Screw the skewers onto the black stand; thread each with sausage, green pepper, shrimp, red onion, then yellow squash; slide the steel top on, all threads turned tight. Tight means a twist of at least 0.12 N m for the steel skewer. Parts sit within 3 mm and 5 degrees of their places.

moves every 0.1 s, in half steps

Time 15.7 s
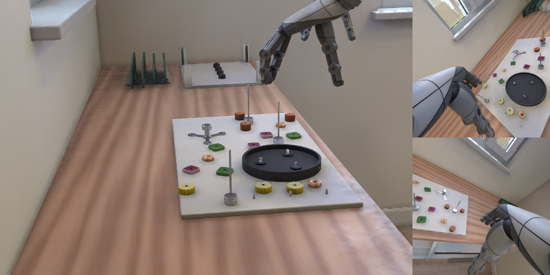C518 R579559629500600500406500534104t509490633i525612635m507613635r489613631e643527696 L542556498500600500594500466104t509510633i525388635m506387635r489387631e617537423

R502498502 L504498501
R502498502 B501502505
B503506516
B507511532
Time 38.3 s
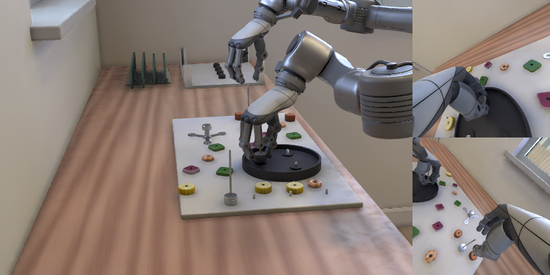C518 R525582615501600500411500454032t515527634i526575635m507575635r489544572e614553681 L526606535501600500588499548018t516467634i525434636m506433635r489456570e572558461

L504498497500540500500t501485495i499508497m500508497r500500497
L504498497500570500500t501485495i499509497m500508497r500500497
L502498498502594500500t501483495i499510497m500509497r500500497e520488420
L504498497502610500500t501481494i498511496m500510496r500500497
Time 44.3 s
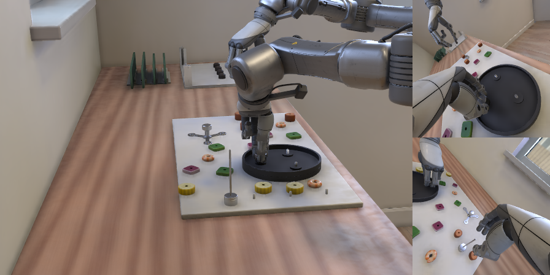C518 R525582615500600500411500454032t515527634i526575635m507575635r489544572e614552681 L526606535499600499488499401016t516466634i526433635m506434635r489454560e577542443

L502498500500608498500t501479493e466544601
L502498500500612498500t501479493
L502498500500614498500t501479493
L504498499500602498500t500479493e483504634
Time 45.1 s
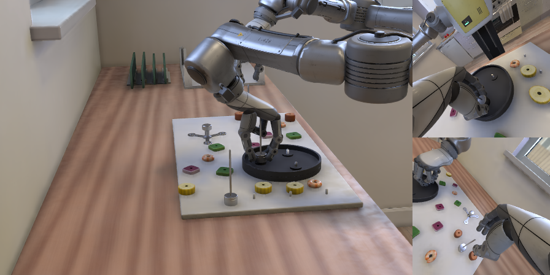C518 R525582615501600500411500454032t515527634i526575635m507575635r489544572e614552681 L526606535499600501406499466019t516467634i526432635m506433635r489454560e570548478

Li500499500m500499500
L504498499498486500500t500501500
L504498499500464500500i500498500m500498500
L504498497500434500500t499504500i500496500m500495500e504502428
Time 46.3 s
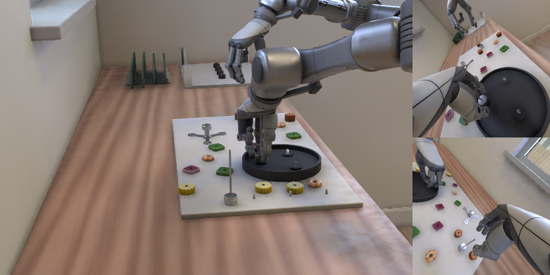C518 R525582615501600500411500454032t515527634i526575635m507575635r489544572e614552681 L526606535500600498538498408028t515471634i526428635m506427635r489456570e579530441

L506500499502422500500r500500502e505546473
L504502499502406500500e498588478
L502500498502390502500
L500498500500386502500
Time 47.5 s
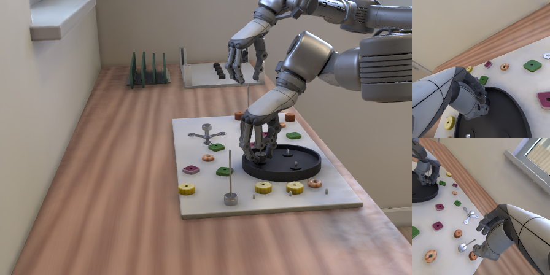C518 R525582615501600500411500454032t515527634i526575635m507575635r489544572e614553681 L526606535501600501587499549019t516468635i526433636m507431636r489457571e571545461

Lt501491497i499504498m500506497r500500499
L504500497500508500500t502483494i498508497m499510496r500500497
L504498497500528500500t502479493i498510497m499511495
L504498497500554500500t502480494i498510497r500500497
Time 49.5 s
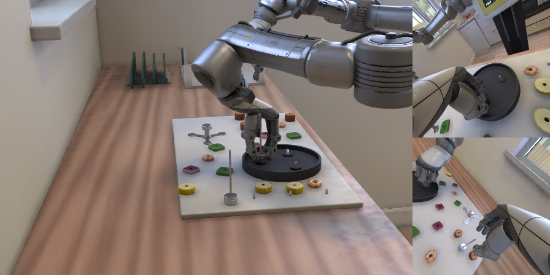C518 R525582615501600500411501454032t515527634i526575635m507575635r489544572e614553681 L526606534499600500418499442016t516466634i525433635m506433635r489453560e570547466

L502498502500574498500t500484495i499509498m500509497
L504498499500544500500t500493498i500503499m500504499
L504498499500518500500t500500499i500499500m500499500
Lt500500499
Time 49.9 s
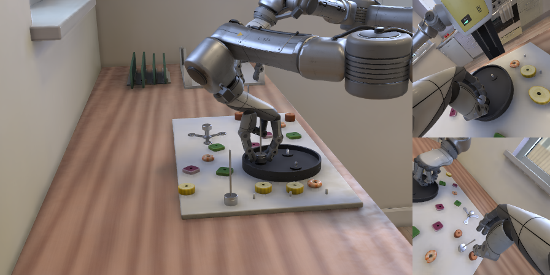C518 R525582615501600500411501454032t515527634i526575635m507575635r489544572e614553681 L525606535499600500406500466019t516467634i526432635m506432636r489453560e570547478

Lt500500499i500499500m500499500
L504498499498482500500t500500501i500499500m500499500
L504498499498458500500t500501501i500497500m500497500
L502498498500428500500t500502500i499496500m500497500e504498422
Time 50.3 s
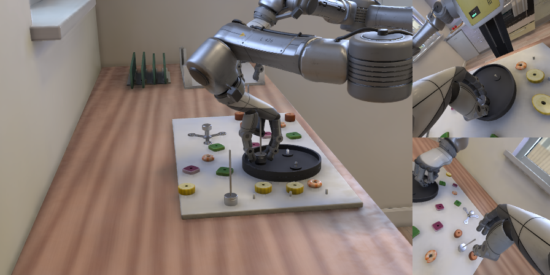C518 R525582615501600500411500454032t515527634i526575635m507575635r489544572e614553681 L526606535499600499415499448023t515469634i526430635m506430635r489453560e570547474

L502500498500404500500
L504498497502390500500i500499500m500499500r500501501e518486380
L504498497502386500500t500501500m500499500r500502505
L502500498502392500500i501500500r500503507e529456410
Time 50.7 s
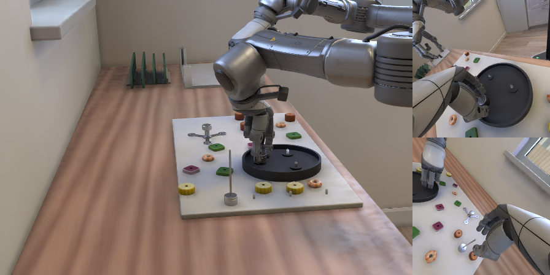C518 R525582615501600500411500454032t515527634i526575635m507575635r489544572e614553681 L526606535500600498477498403026t515470634i525428635m506428635r489455563e574543450

L502500500502398500500r500503507e526430439
L502498498502408502500t500501500i500499500r500501506e523406471
L502498498502420502500
L504500497502428500500e511458494
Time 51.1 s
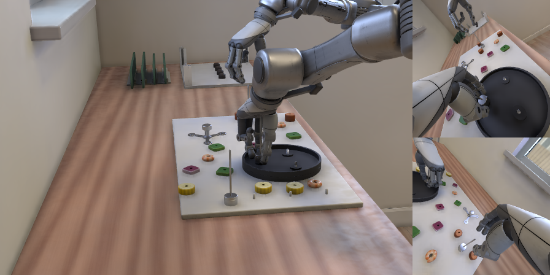C518 R525582615501600500411500454032t515527634i526575635m507575635r489544572e614553681 L526606535499600498539499408028t515471634i526427635m506427635r489456570e579525443

L508500498502428498500r500500501e503536475
L506502499502414500500r500500501e496586472
L500500498502398502500
L498496500502390502500
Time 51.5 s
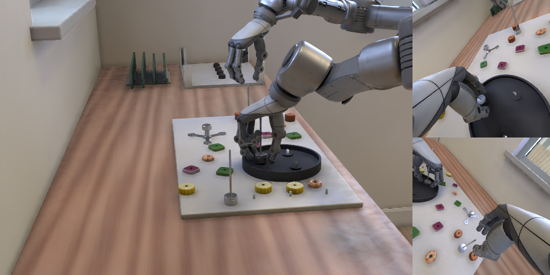C518 R525582615501600500411501454032t515527634i526575635m507575635r489544572e614553681 L526606535501600499587499450028t515471634i525427635m506427635r489456571e579535439

L500498500500386502500
L500498498500384502500e470520582
L500498498500388502500i500502500m500502500
L501498496498408500500t501497501i500505500m500505500
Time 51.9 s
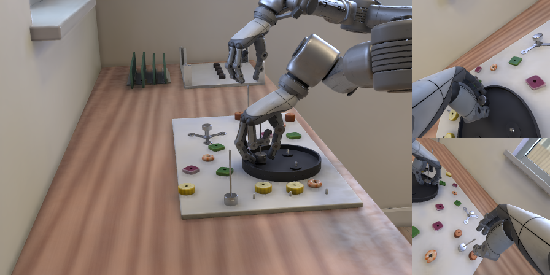C518 R525582615501600500411501454032t515527634i526575635m507575635r489544572e614553681 L526606535500600501596499527027t515471634i525428635m506428635r489456571e573539453

L503500495498432498500e485508566
L504498497498462500500t501496500i500505500m500505500
L504498497t501495500i500505500m500501500
Lt501495500i500505500
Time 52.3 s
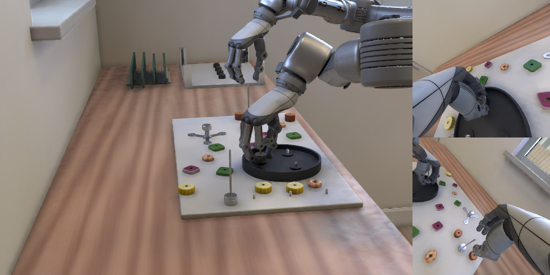C518 R525582615501600500411501454032t515527634i526575635m507575635r489544572e614553681 L526606535500600500587500549019t515468635i526433636m506431636r489456571e571540461

Lt500496499i500502499m500504498
L504498497500504500500t501488496i499505498m500508497r500500498
L504500497500524500500t502481493i498509496m500511495r500500497
L504498497500548500500t502479492i498510496m500511495r500500497
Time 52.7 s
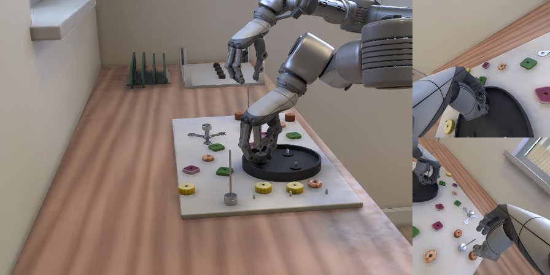C518 R525582615501600500411500454032t515527634i526575635m507575635r489544572e614553681 L526606535500600500592500539016t516466634i526434635m507433635r489456569e571540460

L504498497502578500500t502479493i498511496m500512495r500500497
L502498498502600500500t502480494r500500497e524494416
L503498495502612500500t502480493i498510497r500500497
L504498497502616500500t502479493m499511496r500500497
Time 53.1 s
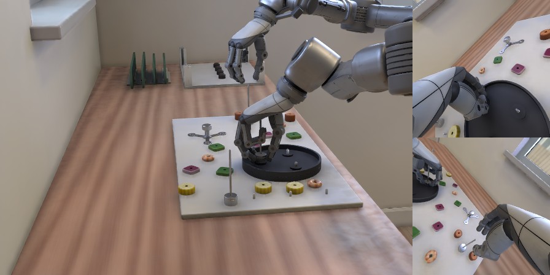C518 R525582615500600500411500454032t515527634i526575635m507575635r489544572e614553681 L526607535501600499595499469016t516466634i526434635m507433635r489456566e576538445

L504498497502612500500t502480493r500499497e524474448
L504500497502610500500t502480493r500499497e515442483
L502498498502598500500t502480494r500499497
L499498496502582500500t501480494
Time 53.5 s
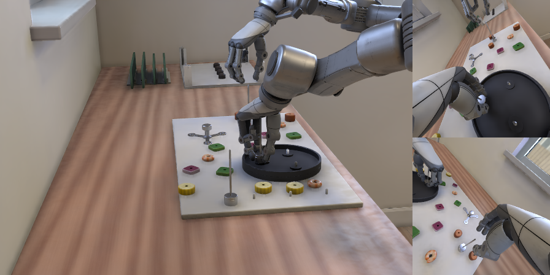C518 R525582615500600500411500454032t515527634i526575635m507575635r489544572e614553681 L526607535500600498549498413016t516466634i525434635m507433635r489455562e579529439

L499498496502574500500t501480494r500499498
L499498496502578500500t502480493e484548520
L500498498502586498500t502479493r500498499
L502498500502596498500t501480493
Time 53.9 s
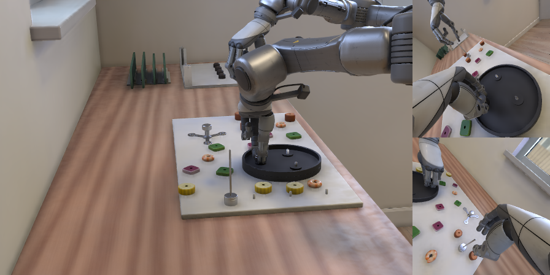C518 R525582615500600500411500454032t515527634i526575635m507575635r489544572e614553681 L526606535499600499493499400016t516466634i525434635m507433635r489454560e577535443

L502498500500604498500t501480493e468566584
L502498500500612498500t501480493
L502498500500614498500t501480493e470530635
L502498500500606498500t501480493
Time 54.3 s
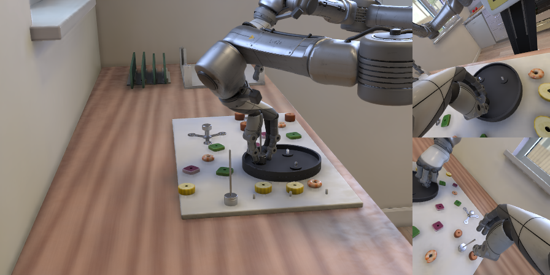C518 R525582615501600500411501454032t515527634i526575635m507575635r489544572e614553681 L526607534499600500424499435016t516466634i525434635m507433635r489453560e571545463

L502498500500586498500t501480493
L504498499500560498500t501488496i499506498m500507497
L504498499498530500500t500498500i500501500m500501500
L504498499498510500500t500501500i500499500m500499500
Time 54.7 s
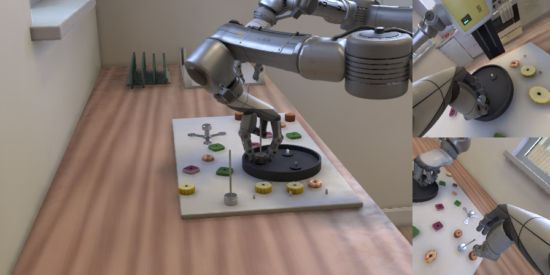C518 R525582615501600500411500454032t515527634i526575635m507575635r489544572e614553681 L526606535499600500406499466018t516467634i526433635m507432636r489453560e570547478

Li500499500
L502498500500492500500i500499500m500499500
L502498500500470500500t500500499i500499500m500499500e499494478
L504498499500444500500t499503500i500496500m500496500
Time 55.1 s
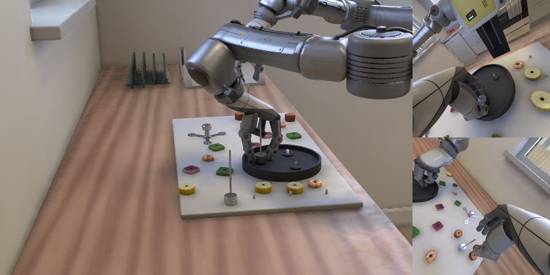C518 R525582615501600500411500454032t515527634i526575635m507575635r489544572e614553681 L526606535499600500412499453021t515468634i526432635m507430636r489453560e570546476

L504498497500414500500t499504500i500495500m500496500
R504504497 L504498497500396500500i499495500e515490385
R504518497 L504498497502388500500t500501500i500498500r500502503e522470387
R502538498 L504498497502388500500r500503507
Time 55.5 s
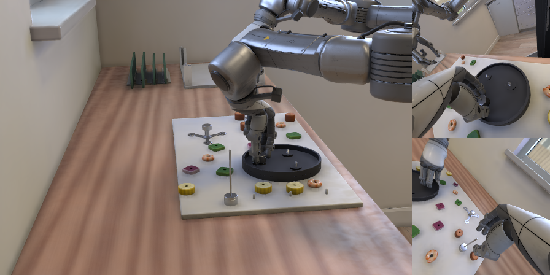C518 R525585615501600500411501454032t515527634i526575635m507575635r489544572e614553681 L526607535499600498467498406029t515472634i525427635m507427636r489454562e573542453

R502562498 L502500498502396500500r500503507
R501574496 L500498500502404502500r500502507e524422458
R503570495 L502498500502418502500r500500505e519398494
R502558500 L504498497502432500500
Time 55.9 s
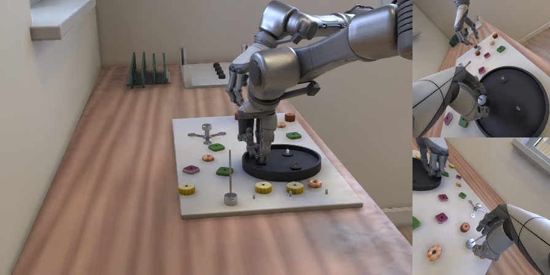C518 R525599614501600500411501454032t515527634i526575635m507575635r489544572e615561681 L526606535500600498532498405028t515471634i526427635m507427636r489457570e578525444

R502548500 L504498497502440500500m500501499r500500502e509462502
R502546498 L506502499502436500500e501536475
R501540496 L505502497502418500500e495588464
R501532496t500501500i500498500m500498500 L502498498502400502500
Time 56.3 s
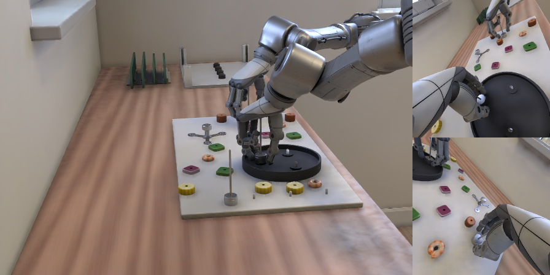C518 R525609614501600500411501454032t515527634i526575635m507575635r489544572e616566680 L526607534501600498575498434028t515471634i526427635m507428635r489457571e579527440

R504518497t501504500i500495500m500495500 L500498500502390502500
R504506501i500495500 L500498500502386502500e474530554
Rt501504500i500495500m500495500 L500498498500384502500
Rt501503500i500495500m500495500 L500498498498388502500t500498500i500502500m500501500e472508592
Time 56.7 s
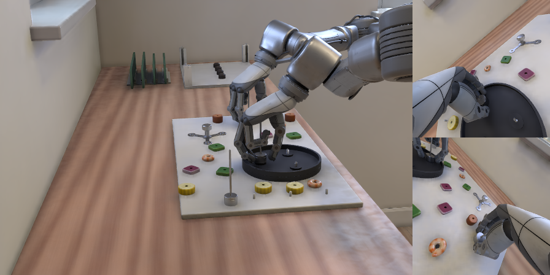C518 R525610614500600500411500454022t515531634i526569636m507569635r489544572e617567680 L526606535501600501600499509028t515471634i526427635m507428635r489457571e575534450

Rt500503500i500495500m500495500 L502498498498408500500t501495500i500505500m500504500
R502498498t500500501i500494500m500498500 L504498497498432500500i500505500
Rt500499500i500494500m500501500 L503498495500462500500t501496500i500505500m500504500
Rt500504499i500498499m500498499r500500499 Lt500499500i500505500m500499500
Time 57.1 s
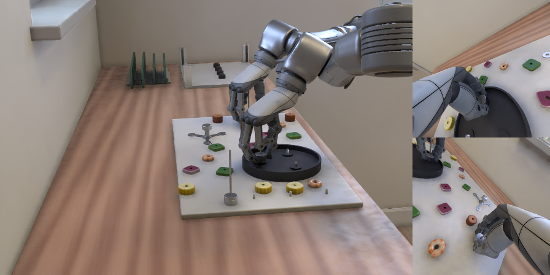C518 R525610614500600500411500454021t515530635i526565636m507568636r489544572e617567680 L526606535501600500587499549020t516468634i526432636m507431635r489457571e571536462

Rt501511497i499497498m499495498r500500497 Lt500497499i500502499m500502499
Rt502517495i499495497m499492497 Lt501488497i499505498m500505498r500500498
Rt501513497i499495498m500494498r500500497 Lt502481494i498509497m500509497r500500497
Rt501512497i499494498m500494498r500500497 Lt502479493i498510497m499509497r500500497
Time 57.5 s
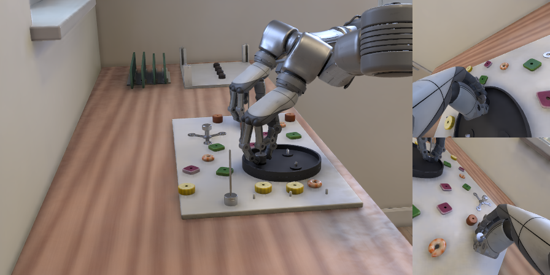C518 R525611614500600500411500454017t516532634i526566635m507566635r489544568e617568680 L526606535501600500587499549017t516466634i526433635m507432635r489457569e571536463

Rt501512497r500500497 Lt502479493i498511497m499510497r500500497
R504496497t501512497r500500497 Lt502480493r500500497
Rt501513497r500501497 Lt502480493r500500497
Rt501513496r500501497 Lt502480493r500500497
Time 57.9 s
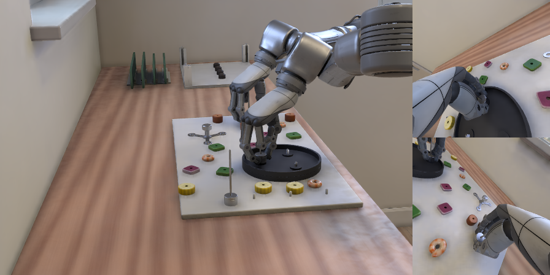C518 R525611614501600500411501454017t516533634i526565635m507566635r489544564e617567680 L526606535501600500587500549016t516465634i526434635m506433635r489457566e571536463

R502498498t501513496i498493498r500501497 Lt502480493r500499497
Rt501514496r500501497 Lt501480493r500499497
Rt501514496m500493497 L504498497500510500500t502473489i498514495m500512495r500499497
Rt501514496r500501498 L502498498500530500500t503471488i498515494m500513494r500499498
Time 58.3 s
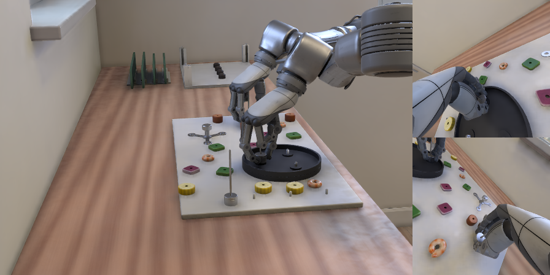C518 R525611614501600500411500454017t516533634i525565635m507566635r489546561e617568680 L526607535501600499590500544015t516465634i526434635m506433635r489455562e571536462

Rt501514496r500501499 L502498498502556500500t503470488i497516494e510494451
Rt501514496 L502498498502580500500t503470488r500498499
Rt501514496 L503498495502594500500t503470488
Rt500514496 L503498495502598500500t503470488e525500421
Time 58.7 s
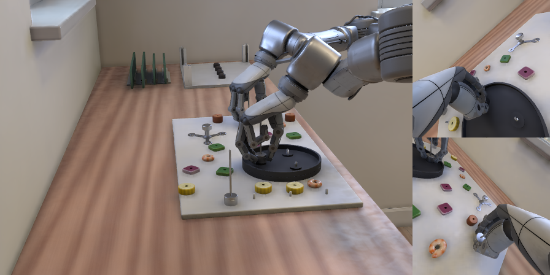C518 R525611614500600500411500454017t516532634i525565635m507566635r489546560e617568680 L526607535501600499599499488015t516465634i526434635m506433635r489454561e575535450

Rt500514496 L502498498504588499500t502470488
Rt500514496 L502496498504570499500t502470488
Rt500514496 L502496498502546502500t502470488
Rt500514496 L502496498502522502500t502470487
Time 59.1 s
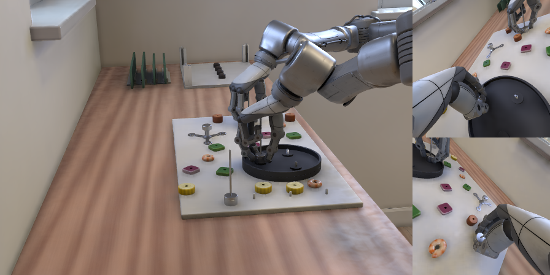C518 R525611614500600500411500454017t516532634i525565635m507566635r489546560e617567680 L526607535500600499585500447015t516465634i526434635m506433635r489453561e578533440

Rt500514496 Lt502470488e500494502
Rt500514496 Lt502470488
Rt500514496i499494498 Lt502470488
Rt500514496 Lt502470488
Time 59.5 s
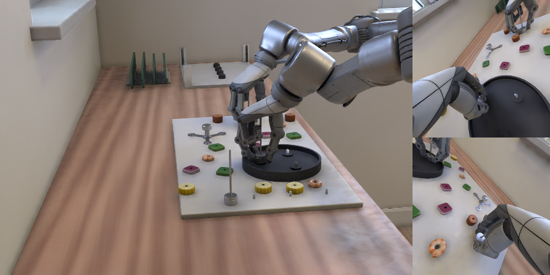C518 R525611614501600500411500454017t516532634i525565635m507566635r489546560e617567680 L526607535500600499584500446015t516465634i526434635m506433635r489453561e578532440

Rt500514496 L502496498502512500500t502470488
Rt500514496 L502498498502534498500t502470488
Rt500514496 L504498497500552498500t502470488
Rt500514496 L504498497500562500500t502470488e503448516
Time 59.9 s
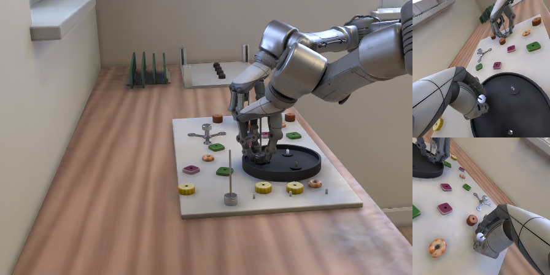C518 R525611614501600500411500454017t516532634i525565635m507566635r489546560e617567680 L526607535500600499567499426015t516465634i526434635m506433635r489453561e579530439

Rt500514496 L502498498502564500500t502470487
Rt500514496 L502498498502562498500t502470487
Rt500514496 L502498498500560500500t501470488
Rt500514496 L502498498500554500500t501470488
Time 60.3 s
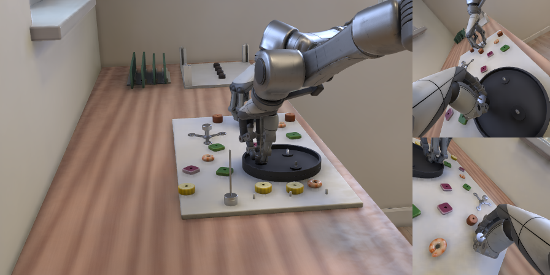C518 R525611614500600500411500454017t516532634i525565635m507566635r489546560e617568680 L526607534499600499529499404015t516465634i526434635m506433635r489453561e579522443

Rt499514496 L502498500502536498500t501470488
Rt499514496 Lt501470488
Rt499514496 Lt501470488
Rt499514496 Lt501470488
